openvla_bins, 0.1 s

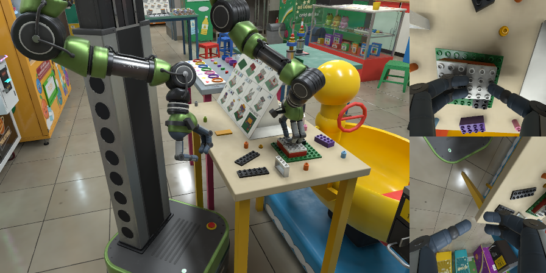R -11 59 878, 46 81 38, 64 -59 49, 19, tips 0 -19 130, 12 17 131, -12 17 131. L 295 12 1050, 3 89 46, -23 -44 87, 29, tips 0 24 130, 12 -22 130, -12 -22 130. Base. Camera 542, -3 -89 -46

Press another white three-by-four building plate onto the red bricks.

128 128 128 128 128 128 38 128 128 128 128 128 128 128 128 128 128 131 129 128 128 128 29 128 128 128 128 128 128 128 128 128 128 128 128
